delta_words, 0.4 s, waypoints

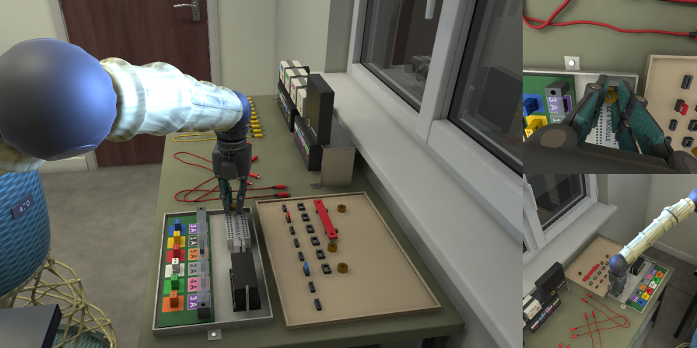R -63 567 815, 0 100 1, 99 0 -11, 16. Base. Camera 620, 0 51 86, 100 0 0

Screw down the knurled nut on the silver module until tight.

R left 1 up 1 cw 52 tipleft 1 close 15 B500500500
